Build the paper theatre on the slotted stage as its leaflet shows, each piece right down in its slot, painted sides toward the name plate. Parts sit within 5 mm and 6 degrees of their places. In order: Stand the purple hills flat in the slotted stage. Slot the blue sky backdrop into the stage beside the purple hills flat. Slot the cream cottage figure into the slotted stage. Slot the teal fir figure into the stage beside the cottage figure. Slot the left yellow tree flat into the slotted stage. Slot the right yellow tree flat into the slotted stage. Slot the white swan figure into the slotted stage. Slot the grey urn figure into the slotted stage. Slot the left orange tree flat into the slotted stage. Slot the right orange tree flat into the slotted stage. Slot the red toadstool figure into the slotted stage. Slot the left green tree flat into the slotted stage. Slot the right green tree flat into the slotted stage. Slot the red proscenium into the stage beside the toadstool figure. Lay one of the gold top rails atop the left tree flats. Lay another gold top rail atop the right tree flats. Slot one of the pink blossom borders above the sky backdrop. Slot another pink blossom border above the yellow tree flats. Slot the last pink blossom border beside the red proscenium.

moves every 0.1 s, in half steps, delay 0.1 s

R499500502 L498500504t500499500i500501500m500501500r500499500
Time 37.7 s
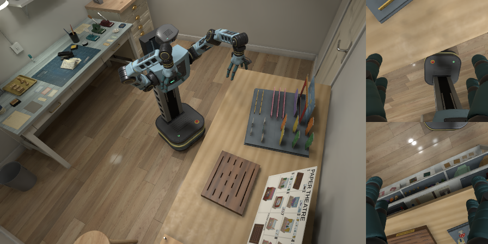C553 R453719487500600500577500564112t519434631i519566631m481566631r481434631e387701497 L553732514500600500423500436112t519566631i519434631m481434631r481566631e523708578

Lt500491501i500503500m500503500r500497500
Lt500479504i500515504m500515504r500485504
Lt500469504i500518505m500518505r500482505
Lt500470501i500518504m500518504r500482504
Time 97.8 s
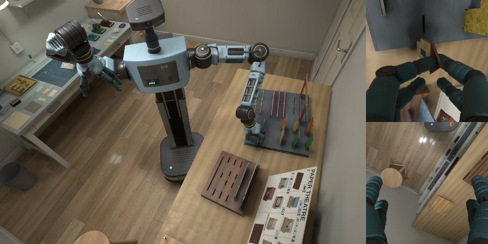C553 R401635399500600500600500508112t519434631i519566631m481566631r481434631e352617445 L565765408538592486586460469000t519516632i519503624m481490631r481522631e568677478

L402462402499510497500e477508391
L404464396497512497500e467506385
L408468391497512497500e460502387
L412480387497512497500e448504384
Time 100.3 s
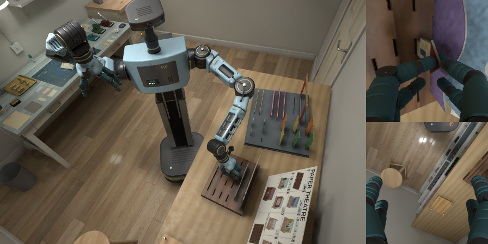C553 R401635399500600500600500508112t519434631i519566631m481566631r481434631e352617445 L528768361538590478579456457000t519516632i519503624m481490631r481522631e545687431

L499514502
L499516502
L499516502
L499514502498500499500
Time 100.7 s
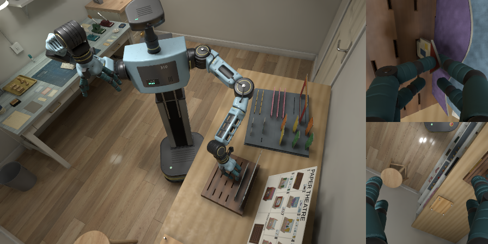C553 R401635399500600500600500508112t519434631i519566631m481566631r481434631e352617445 L528771361538590478579456457000t519516632i519503624m481490631r481522631e544688431

L499514502
L498514504
L501514503
hold
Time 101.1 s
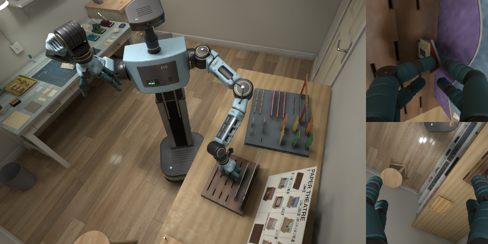C553 R401635399500600500600500508112t519434631i519566631m481566631r481434631e352617445 L528773361539590478578456457000t519516632i519503624m481490631r481522631e544689431

L501504503
hold
hold
Lt500505499i500494503
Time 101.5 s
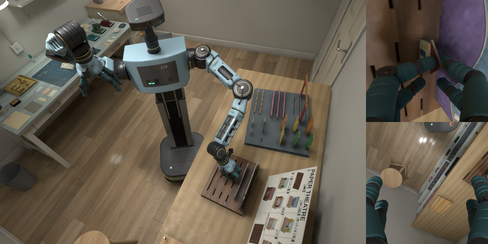C553 R401635399500600500600500508112t519434631i519566631m481566631r481434631e352617445 L528774361539590478578455457000t519516632i519503623m481490631r481522631e543690431

Lt500504498
Lt500504498i500494503
Lt500506499i500495503
Lt500504500i500497502
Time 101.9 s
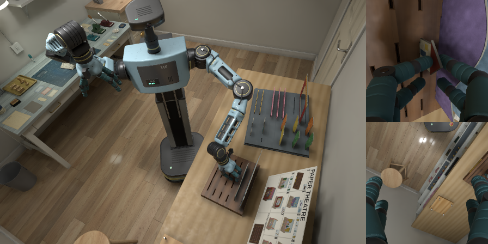C553 R401635399500600500600500508112t519434631i519566631m481566631r481434631e352617445 L528775361539590478578455457005t519520631i519499626m481490631r481522631e543690431

Lt500502501
Lt500499501i500498502
hold
Lt500499500
Li500498502
hold
Li500498502
hold
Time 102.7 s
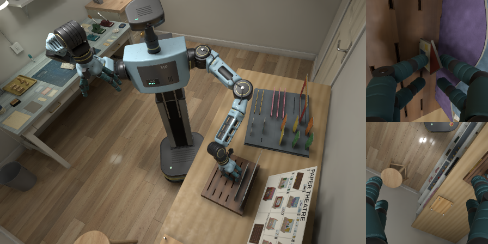C553 R401635399500600500600500508112t519434631i519566631m481566631r481434631e352617445 L528775361539590478578455457013t519523631i519493631m481490631r481522631e543690431

hold
L499486502
L499472502
L500450504
L504434512
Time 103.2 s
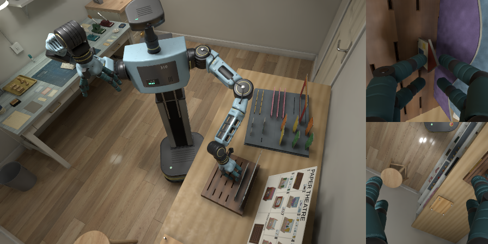C553 R401635399500600500600500508112t519434631i519566631m481566631r481434631e352617445 L528772361539590478578455457014t519523631i519492631m481490631r481522631e544689431

L512424533500498500500
L526424558502496501500
L542430584502494501500e565456568
L556440601501494503500
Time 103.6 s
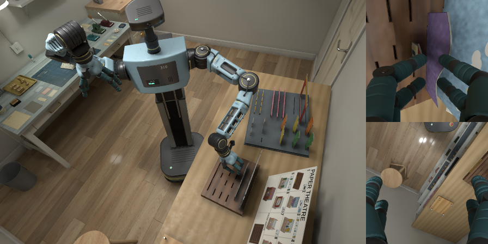C553 R401635399500600500600500508112t519434631i519566631m481566631r481434631e352617445 L530760367539590478579456458014t519523631i519492631m481490631r481522631e550684435

L568452610501492503500
L577464613503492503500
L582474613504490502500
L586482613504490502500
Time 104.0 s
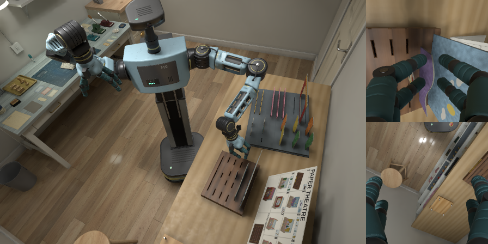C553 R401635399500600500600500508112t519434631i519566631m481566631r481434631e352617445 L542753384538590479581457461014t519523631i519492631m481490631r481522631e562678451

L589490611504490502500
L590496612504490502500
L591502610504490502500
L589508611504490502500
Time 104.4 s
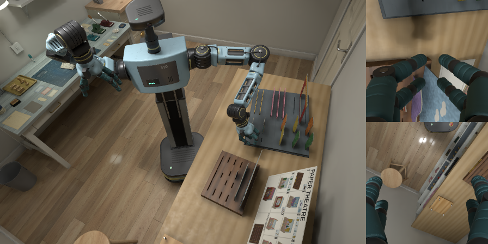C553 R401635399500600500600500508112t519434631i519566631m481566631r481434631e352617445 L556751401538591482584458465014t519523631i519492631m481490631r481522631e568676473

L587518611503490503500
L583524609
L576532604502492501500e482488598
L568540594e482492577
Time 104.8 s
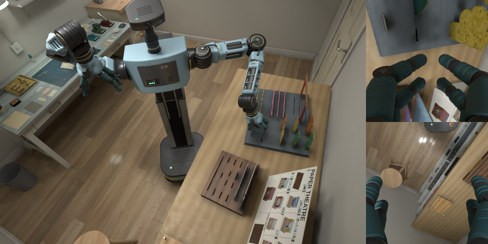C553 R401635399500600500600500508112t519434631i519566631m481566631r481434631e352617445 L571754419537592485586460468014t519523631i519492631m481490631r481522631e568674493

L552546575502494501500e488496551
L537548554
L521544532
L508534518
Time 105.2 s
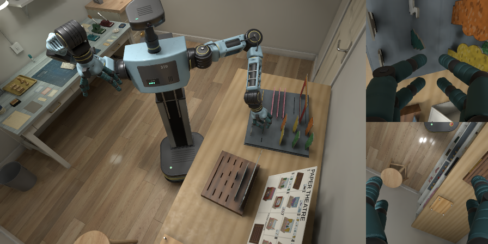C553 R401635399500600500600500508112t519434631i519566631m481566631r481434631e352617445 L579762431537592487587461470014t519523631i519492631m481490631r481522631e565673503

L501520509
hold
hold
hold
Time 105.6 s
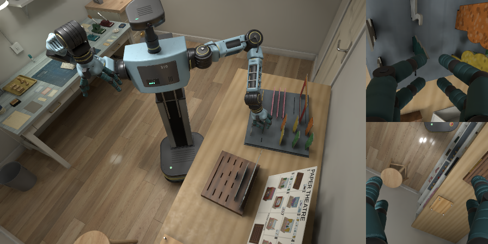C553 R401635399500600500600500508112t519434631i519566631m481566631r481434631e352617445 L580766432537592487587461470014t519523631i519492631m481490631r481522631e565673503

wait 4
L498498499
hold
hold
L497498501
hold
hold
L495508502
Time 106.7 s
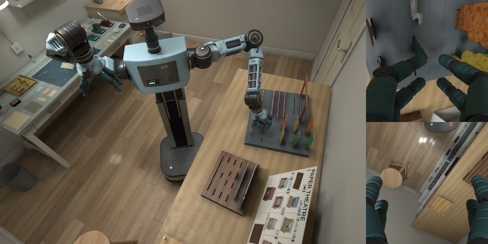C553 R401635399500600500600500508112t519434631i519566631m481566631r481434631e352617445 L580766432537592487587461470014t519523631i519492631m481490631r481522631e565673502

L495520502
L495528502
L497532501
L497532501
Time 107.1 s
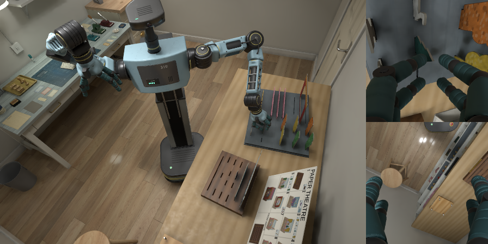C553 R401635399500600500600500508112t519434631i519566631m481566631r481434631e352617445 L580769432537592487587461470014t519523631i519492631m481490631r481522631e566673501

L497530503
L498520504
hold
hold
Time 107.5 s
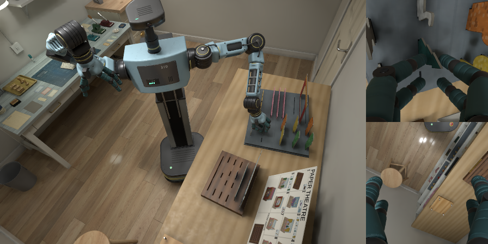C553 R401635399500600500600500508112t519434631i519566631m481566631r481434631e352617445 L580774432537592487587461470014t519523631i519492631m481490631r481522631e567674497

L497500501
hold
hold
Lt500494500i500507497
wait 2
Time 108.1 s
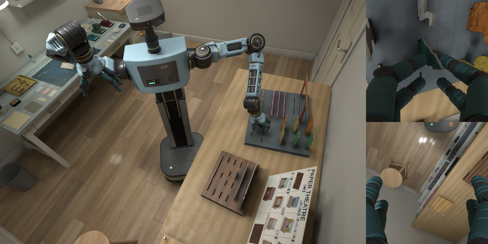C553 R401635399500600500600500508112t519434631i519566631m481566631r481434631e352617445 L580774432537592487587461470009t519520631i519495630m481490631r481522631e567674497

Li500504498
Li500503498
hold
hold
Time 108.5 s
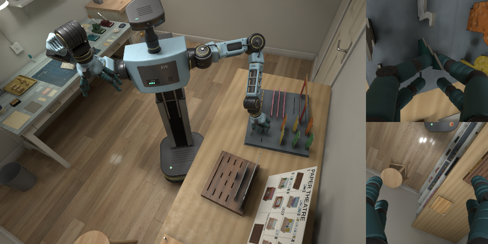C553 R401635399500600500600500508112t519434631i519566631m481566631r481434631e352617445 L580774432537592487587461470002t519517631i519499628m481490631r481522631e567674497

Li500503498
Lt500499499
hold
Lt500498499
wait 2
L499492502t500498500
L499484502
L499474502
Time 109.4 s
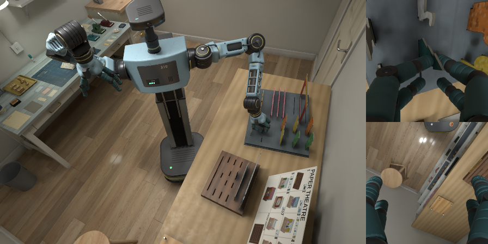C553 R401635399500600500600500508112t519434631i519566631m481566631r481434631e352617445 L580774432537592487587461470000t519517631i519500627m481490631r481522631e567674497

L497468503
L497464501
L497466501
L497476501
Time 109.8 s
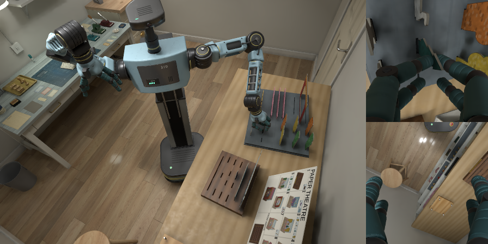C553 R401635399500600500600500508112t519434631i519566631m481566631r481434631e352617445 L580769432537592487587461470000t519516631i519500627m481490631r481522631e566673500

hold
hold
hold
hold
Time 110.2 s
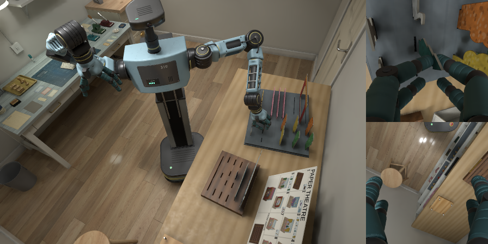C553 R401635399500600500600500508112t519434631i519566631m481566631r481434631e352617445 L580767432537592487587461470000t519516631i519500627m481490631r481522631e566673502

L486492488
L472488473
L452482453
L435478437500502500500
L420472420500504500500
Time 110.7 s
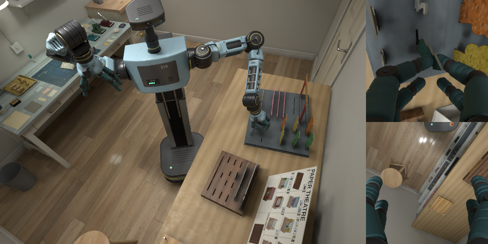C553 R401635399500600500600500508112t519434631i519566631m481566631r481434631e352617445 L576765428537592487587461470000t519516631i519500627m481490631r481522631e566673499

L410468407500506500500
L404466403499508502500
L401464399499508502500
L401464399501508503500
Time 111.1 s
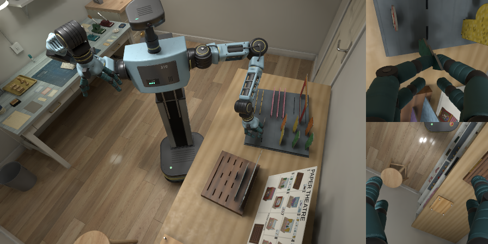C553 R401635399500600500600500508112t519434631i519566631m481566631r481434631e352617445 L563761414536592486586461468000t519516631i519500627m481490631r481522631e569676485

L401464397501508503500e484506375
L402466396499508502500e474500373
L402468396499510502500e462494370
L405470394499510502500
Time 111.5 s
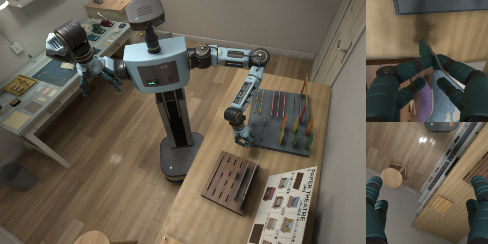C553 R401635399500600500600500508112t519434631i519566631m481566631r481434631e352617445 L547755397535593486585463464000t519516631i519500627m481490631r481522631e567677465

L405472393499510502500
L409476390499508502500
L413482385499508502500
L423496382499508502500
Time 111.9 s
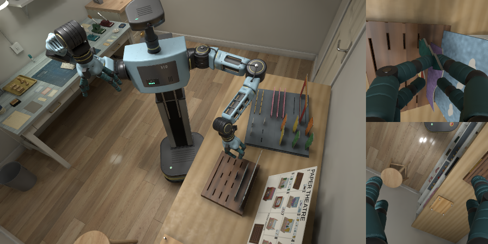C553 R401635399500600500600500508112t519434631i519566631m481566631r481434631e352617445 L532751379533593484584463459000t519516631i519500627m481490631r481522631e558676445

L434510380499508502500
L457534392497506501500
L479554407497506501500
L499566433
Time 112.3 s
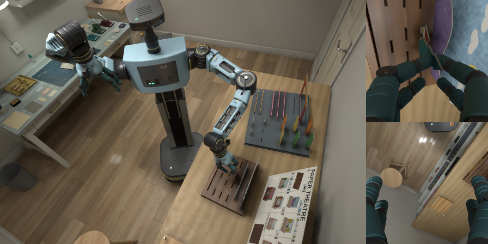C553 R401635399500600500600500508112t519434631i519566631m481566631r481434631e352617445 L520752359532594484582465456000t519516631i519500627m481490631r481522631e544679429

L509566456497504501500
L511556479
L509542493
L506524500
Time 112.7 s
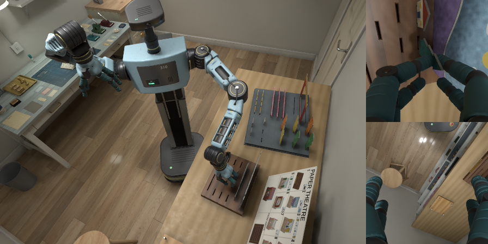C553 R401635399500600500600500508112t519434631i519566631m481566631r481434631e352617445 L520763350531594484582465454000t519516631i519500627m481490631r481522631e535685424

hold
hold
hold
hold
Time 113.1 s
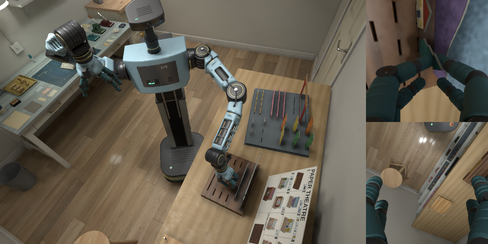C553 R401635399500600500600500508112t519434631i519566631m481566631r481434631e352617445 L521766349531594483582465454000t519516631i519500627m481490631r481522631e535686424

hold
hold
L501500503
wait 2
L501502503
L500504504
L500508504
L498510504
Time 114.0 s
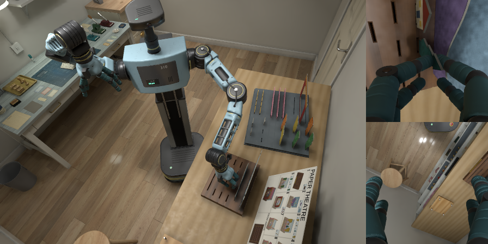C553 R401635399500600500600500508112t519434631i519566631m481566631r481434631e352617445 L521767349531594483582465454000t519516631i519500627m481490631r481522631e535687424

L499510502
L501510503
L501512503
L501512503500502500500
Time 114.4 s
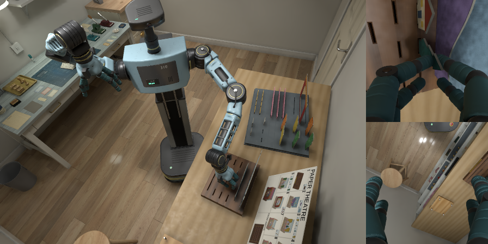C553 R401635399500600500600500508112t519434631i519566631m481566631r481434631e352617445 L521768349531594483582465454000t519516631i519500627m481490631r481522631e534688424

L499514502
L499514502499502502500
L499514502
L501512503
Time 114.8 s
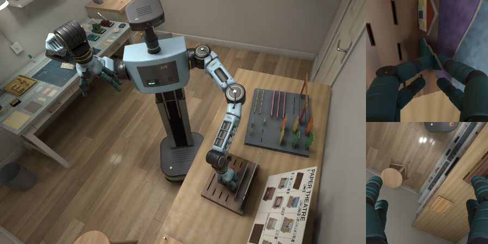C553 R401635399500600500600500508112t519434631i519566631m481566631r481434631e352617445 L521771349530594482581465454000t519516631i519500627m481490631r481522631e534689424

L501508503
hold
hold
hold
